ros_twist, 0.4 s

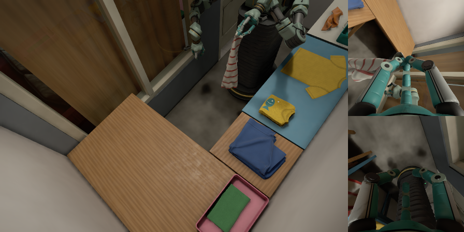R 593 -217 906, 0 0 -100, -87 -49 0, 33, tips 0 -24 147, 21 12 147, -21 12 147. L 576 113 1275, 92 -8 -38, 38 6 92, 0, tips 0 7 148, 1 -3 146, -8 -3 149. Base. Camera 1463 595 2204, -24 -41 -88, -66 73 -16

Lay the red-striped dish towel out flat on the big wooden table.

right_twist: {linear: {x: 0.000, y: 0.000, z: 0.000}, angular: {x: 0.00, y: 0.00, z: 0.00}}
right_gripper: {position: 0.032}
right_thumb: {thumb_x: 0.000, thumb_y: 0.000, thumb_z: 0.000}
right_index: {index_x: 0.000, index_y: 0.000, index_z: 0.000}
right_middle: {middle_x: 0.000, middle_y: 0.000, middle_z: 0.000}
left_twist: {linear: {x: 0.000, y: 0.000, z: 0.000}, angular: {x: 0.00, y: 0.00, z: 0.00}}
left_gripper: {position: 0.045}
left_thumb: {thumb_x: 0.000, thumb_y: 0.000, thumb_z: 0.000}
left_index: {index_x: 0.000, index_y: 0.000, index_z: 0.000}
left_middle: {middle_x: 0.000, middle_y: 0.000, middle_z: 0.000}
cmd_vel: {linear: {x: 0.000, y: 0.000}, angular: {z: 0.000}}
